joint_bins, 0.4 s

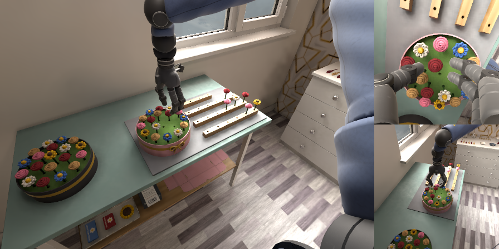R joints 122 30 -120 109 -69 21 -40, 732 -134 151, 1 0 -100, -90 -43 -1, 47, tips 0 -35 176, 15 34 178, -15 33 178. Torso joints 574. Base. Camera 136 -28 595, 70 -22 -68, -30 -96 0

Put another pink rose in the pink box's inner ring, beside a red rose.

136 154 119 133 121 128 146 87 128 128 128 128 128 128 128 128 128 128 128 128 128
